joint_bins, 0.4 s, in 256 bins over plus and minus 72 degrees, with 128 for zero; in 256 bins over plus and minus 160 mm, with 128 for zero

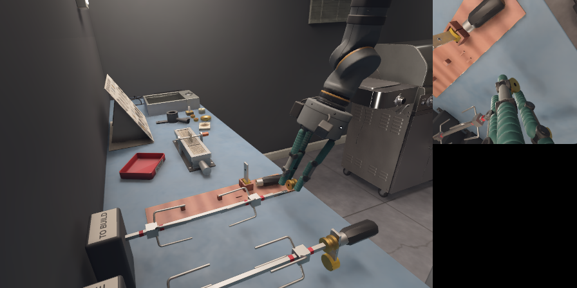R joints -9 78 44 130 -63 -23 97, 431 -265 102, 38 -9 -92, -93 -1 -38, 30. Torso joints 923. Base. Camera 771 156 448, -31 -85 -42, -93 36 -5

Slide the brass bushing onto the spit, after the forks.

121 128 124 132 135 129 128 1 128 128 128 128
